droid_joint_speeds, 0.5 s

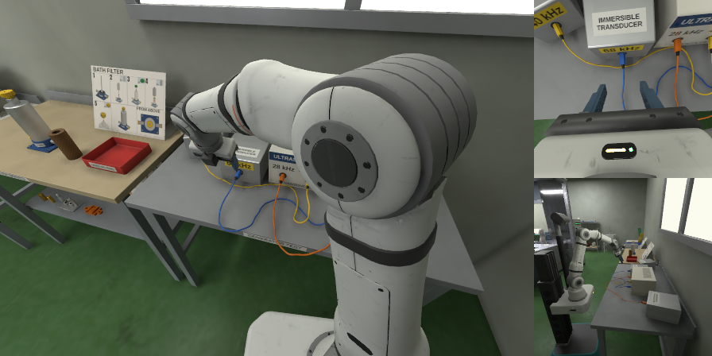R joints -47 14 101 -25 53 69, 482 341 167, 41 -6 -91, -15 -99 -1, 60. Torso joints 390. Base. Camera 6 159 576, 72 8 -69, 11 -99 0

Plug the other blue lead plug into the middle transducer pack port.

done
